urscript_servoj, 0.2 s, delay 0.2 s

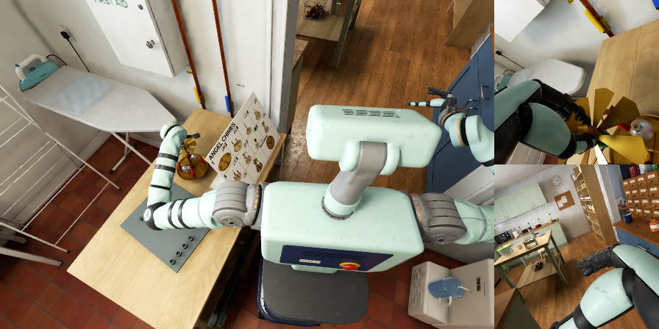R joints -3 85 21 138 -157 64 -64, 436 -324 1301, 71 60 -37, 65 -76 3, 81, tips 13 -10 103, 18 89 104, 3 90 105. L joints -5 59 20 109 69 -96 64, 382 549 1058, 0 3 -100, -85 -53 -2, 9, tips 14 -27 105, 20 -49 105, 5 -48 105. Torso joints 374. Base. Camera -234 143 1871, 54 11 -83, 11 -99 -6
servoj([-0.0545, 1.4805, 0.3582, 2.4136, -2.7319, 1.1256, -1.1136]) # right
rq_move(0) # right
set_thumb([0.013, -0.010, 0.103]) # right
set_index([0.018, 0.089, 0.104]) # right
set_middle([0.003, 0.090, 0.105]) # right
servoj([-0.0929, 1.0275, 0.3474, 1.9096, 1.1969, -1.6701, 1.1159]) # left
rq_move(228) # left
set_thumb([0.014, -0.027, 0.105]) # left
set_index([0.020, -0.049, 0.105]) # left
set_middle([0.005, -0.048, 0.105]) # left
set_torso([0.374])
set_base([0.000, 0.000, 0.0000])

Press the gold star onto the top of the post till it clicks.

servoj([-0.0551, 1.4805, 0.3599, 2.4136, -2.7308, 1.1258, -1.1143]) # right
servoj([-0.0931, 1.0353, 0.3510, 1.9131, 1.2111, -1.6795, 1.1225]) # left
rq_move(255) # left
set_thumb([0.013, -0.030, 0.104]) # left
set_index([0.019, -0.047, 0.105]) # left
set_middle([0.005, -0.045, 0.104]) # left
set_base([0.000, 0.000, -0.0002])
